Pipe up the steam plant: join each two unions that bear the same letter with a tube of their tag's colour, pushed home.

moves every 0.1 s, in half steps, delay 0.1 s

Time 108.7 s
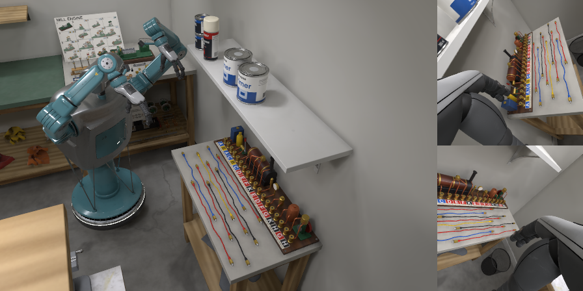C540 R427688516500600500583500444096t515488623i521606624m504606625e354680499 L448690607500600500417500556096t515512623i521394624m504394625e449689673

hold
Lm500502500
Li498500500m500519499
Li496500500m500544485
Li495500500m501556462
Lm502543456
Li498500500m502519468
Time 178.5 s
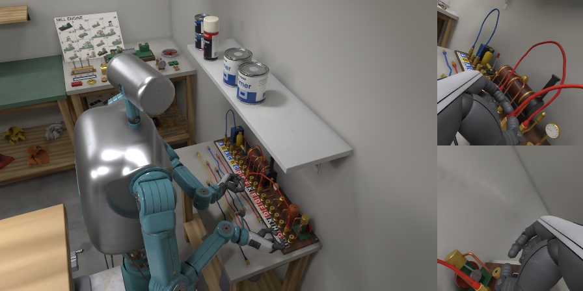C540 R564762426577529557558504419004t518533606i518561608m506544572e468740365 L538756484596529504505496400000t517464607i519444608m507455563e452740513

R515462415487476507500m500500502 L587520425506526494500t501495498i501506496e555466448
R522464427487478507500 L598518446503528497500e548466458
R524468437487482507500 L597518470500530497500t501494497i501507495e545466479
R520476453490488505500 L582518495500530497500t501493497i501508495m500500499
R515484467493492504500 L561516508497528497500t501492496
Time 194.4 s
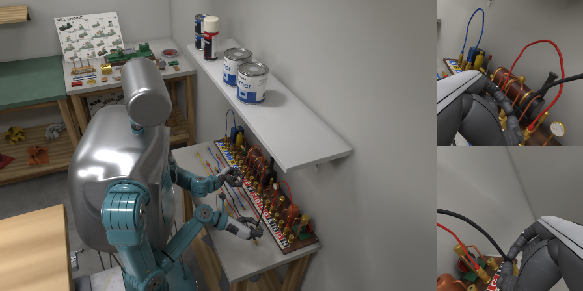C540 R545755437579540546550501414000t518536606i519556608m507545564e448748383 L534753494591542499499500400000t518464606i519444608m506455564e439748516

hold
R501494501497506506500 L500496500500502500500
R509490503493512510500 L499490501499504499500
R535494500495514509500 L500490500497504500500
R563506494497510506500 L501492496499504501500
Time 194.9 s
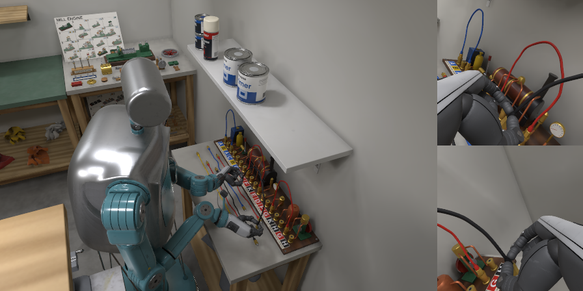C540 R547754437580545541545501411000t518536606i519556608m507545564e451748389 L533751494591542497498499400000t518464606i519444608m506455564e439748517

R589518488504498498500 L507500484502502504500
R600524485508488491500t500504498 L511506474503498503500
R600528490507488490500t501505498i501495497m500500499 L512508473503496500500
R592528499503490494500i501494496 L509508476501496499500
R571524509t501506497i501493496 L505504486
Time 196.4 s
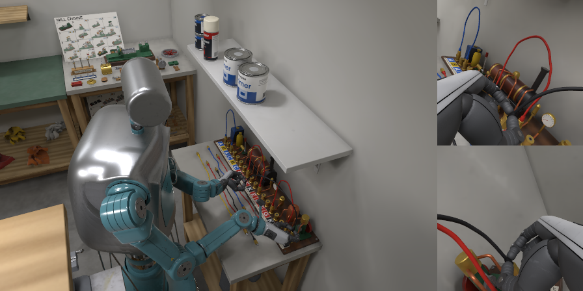C540 R580762437579540547550502413000t518536606i519556608m507545563e473742392 L536752487591542499499500400000t518464606i519444608m506455564e442748510

hold
R500506500504500493500
R500514500510500487500
R499518501507500490500
R499514501504500496500
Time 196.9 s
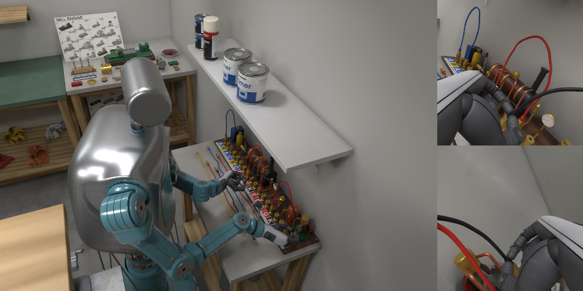C540 R580764437581533548550502414000t518536606i519556608m507545564e472742392 L536752487591543499499500400000t518464606i519444608m506455564e442748510

R500508500
R500508500
R500516500
R497524500t500504498i500494497e506498497
R494534500t500505498m500500499
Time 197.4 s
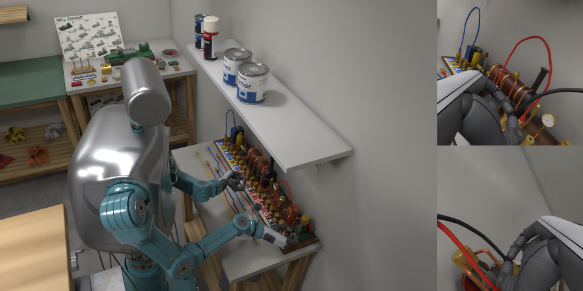C540 R580766438582532548550503414000t518536606i519556607m507545564e473742392 L536752487591542499499500400000t518464606i519444608m506455564e442748510

R493538502t501506497i501493496
R492538503t500508496i501492497
Rt500509496
R493520502i501492497
R496506502
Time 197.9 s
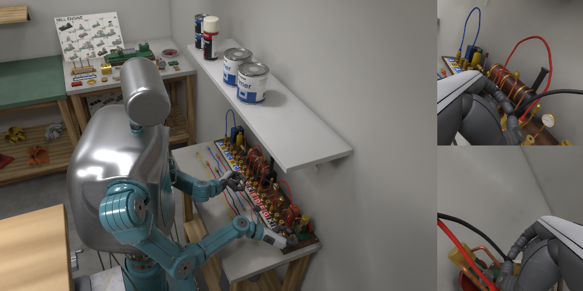C540 R580767437582531548550502414000t518536606i519556607m507545563e473742392 L536752487591542499499500400000t518464606i519444608m506455564e442748510

R497500500
R499496501
R499496501
Rt501507496
Ri502491495
Rt501508496
Rt501507496i502492496
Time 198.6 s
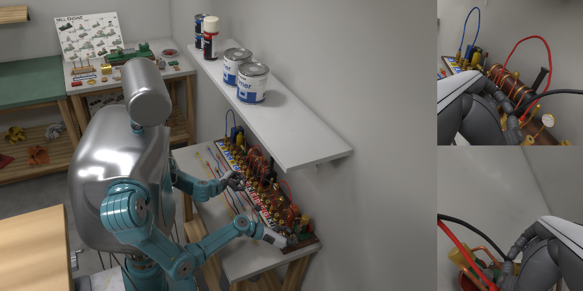C540 R580767437581533548550503414000t518536606i519556608m507545563e473742392 L536752487591542499499500400000t518464606i519444608m506455564e442748510

R500500500t500503498i500497498
R499502501t500499500i499500500
Ri499502500
Rt500498500
Rt500497500i500503500
R499502499
R487498490t500499500 L501500499500500497500
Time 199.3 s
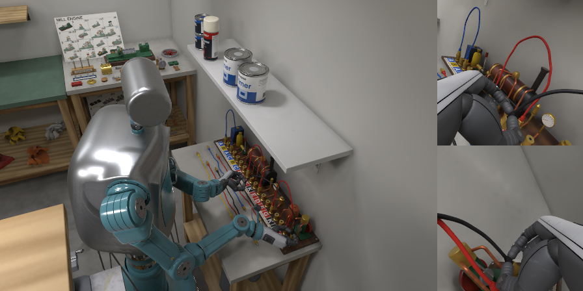C540 R580767438581532548550503414003t518534606i518559608m507545563e473742392 L536752487591542499499500400000t518464606i519444608m506455564e442748510

R472494477i499502500 L501502496498502496500
R458488460499500501500m500499503 L502504486498506493500
R447486442496504504500i500501500m500499507 L505508472498508490500
R455480422494506503500m500499509 L517514447498514487500
R472476407496508502500e466502432 L532518423498520484500t501497499i501504497
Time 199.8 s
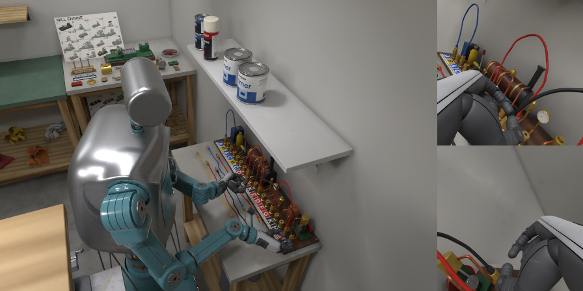C540 R570764428581535546549502413004t517533606i518561608m507543567e461746381 L537753483593537494494499400000t518464606i519444608m506455564e443748510

R492474407497510503500m500500505e484496435 L548518411498520482500
R509474412497508503500 L563518411498518484500t501496499i501505497
R520474420499506501500 L576518417497516489500t501494498i501506496e580488460
R526474423499506501500 L584516428497512492500t501493498i501507496m500500499e601476469
R528476427497504503500 L591516448497506494500t501493497e612466471
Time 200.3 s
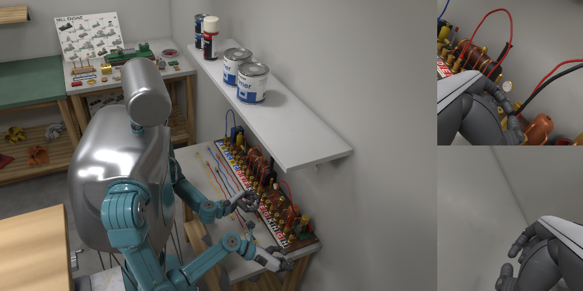C540 R570758406583538541543501410004t518533606i518561608m507543574e460744368 L551757461595524480479499402000t519464606i519445608m506455564e455747501

R528478433496502504500 L591518465494500497500t501492497i501508495e608458467
R523480444496502504500 L576518484494494500500e587458467
R517484456496500504500 L558516500496490502500e563462469
R509490476 L533510506497492503500e533476479
L511504503e513492493
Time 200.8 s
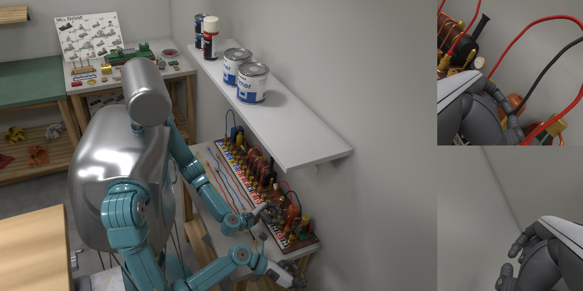C540 R576752389583542538542500409004t518533606i518561608m507543574e464739357 L573762454596520482482496402000t519464606i519444608m506455563e481736491

Lt500495497i501506496
R500500500 Lt500497499i501504498
hold
Lm500500501
hold
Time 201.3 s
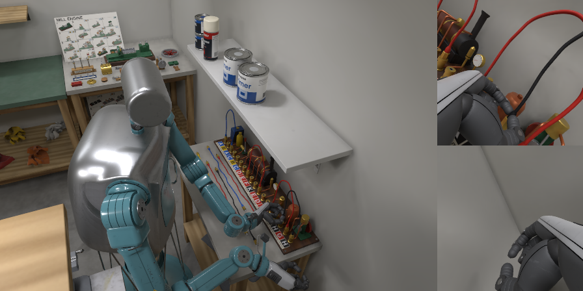C540 R577752389582542538542500409004t518533606i518561608m507543574e464739357 L573762454596521482483496402000t519464606i519444608m506455563e482736491

L500504500507500498500
L499508501518500495500e511490494
L499510501520500494500e517488494
L500512503e513490495
L499510501e507494496
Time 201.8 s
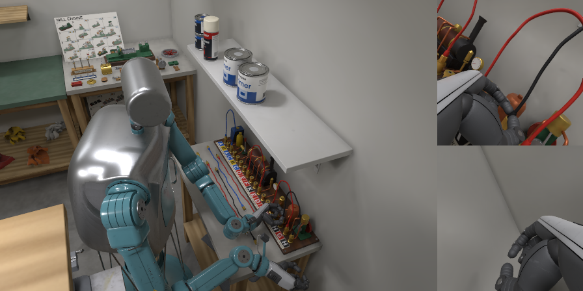C540 R577752389582542538542500409004t518533606i518561608m507543574e464739357 L573764454597519484483506402000t519464606i519444608m506455563e484734490

L500508500e504496498
L500512500e506496497
L497520500e504494493
L497530500t499496498i500505497e501494484
L497536500t499495497e499494480
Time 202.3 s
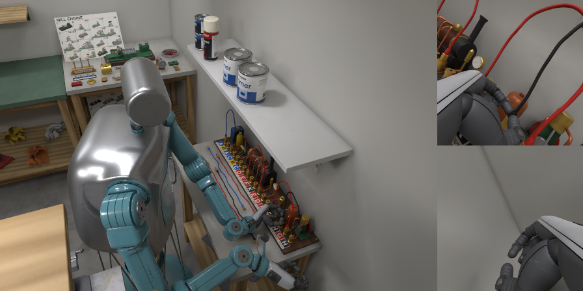C540 R576752389582542538542500409004t518533606i518561608m507543574e464739357 L573766454597518484483507402000t520464606i519444608m506455563e486732488

L494538500t499494497i501506497m500500499e498496482
Lt499493497i501507497e495500487
L496522502t499492496i501508496
L499508501i501509496e506502514
L499500501e512498517
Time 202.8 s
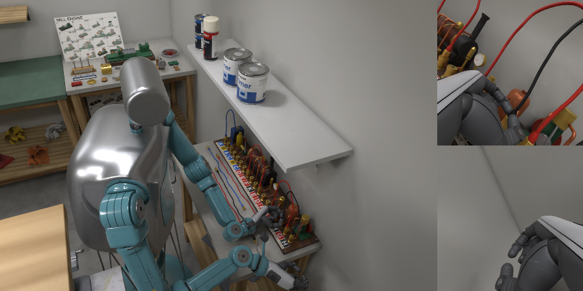C540 R576752389582542538542500409004t518533606i518561608m507543574e464739357 L573767454597518484483507402000t519463606i519444607m506455563e487732488

L499496501e510496512
L500494500e506496506
Lt499494497i501506497
Li501507496
Lt501493496
Lt502492495i502508495
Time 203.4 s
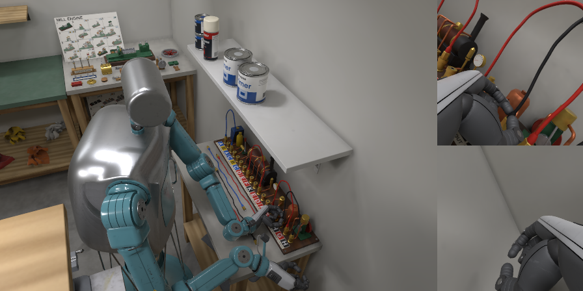C540 R577752389582542538542500409004t518533606i518561608m507543574e464739357 L573767454597520484483506402000t518464606i519444608m506455563e488731490

Rt500496500i499503499 Lt501496498i501504498
L500502500t499500500i500500501
Lt500501500i500499500
Ri500501500 L500502500t500502500i499498500
Lt500502500i499498499
Lt500503500i499497499
R496502502496502499500 L492500503i500498500
